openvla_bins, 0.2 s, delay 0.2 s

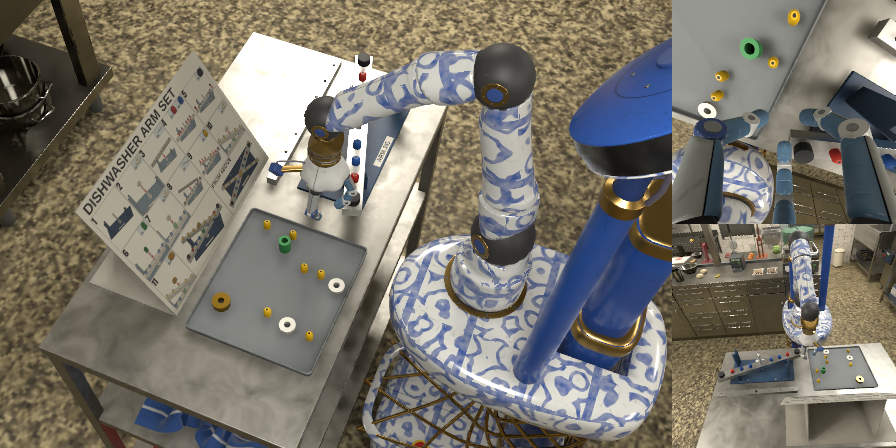R -24 -40 1557, -3 56 83, 44 -74 51, 40, tips 0 -28 146, 24 14 146, -24 14 146. Base. Camera 1360, 3 -56 -83

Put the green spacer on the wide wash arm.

105 144 128 128 124 122 71 128 128 128 128 128 128 128 128 128 128 128 128
